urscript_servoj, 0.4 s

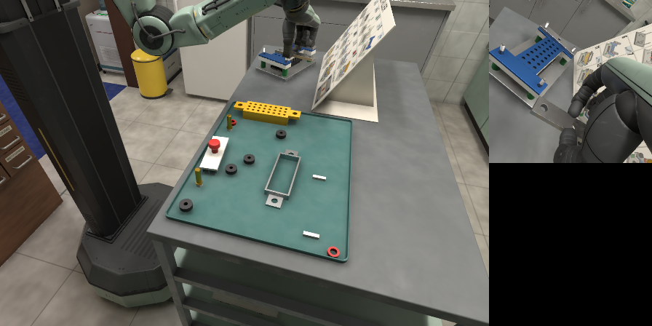R joints -17 18 100 31 -96 -49, 549 268 1007, 0 0 -100, 25 97 0, 8, tips 23 37 129, 26 74 131, 8 54 76, -13 51 67. Torso joints 768. Camera 703 -604 1370, -24 70 -68, 94 34 1
servoj([-0.3050, 0.3154, 1.7517, 0.5408, -1.6751, -0.8483])
rq_move(237)
set_thumb([0.023, 0.037, 0.129])
set_index([0.026, 0.074, 0.131])
set_middle([0.008, 0.054, 0.076])
set_ring([-0.013, 0.051, 0.067])
set_torso([0.768])

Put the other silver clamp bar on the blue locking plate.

servoj([-0.5178, 0.2262, 1.8414, 0.4112, -1.5477, -0.6113])
rq_move(255)
set_thumb([0.024, 0.052, 0.121])
set_index([0.027, 0.058, 0.122])
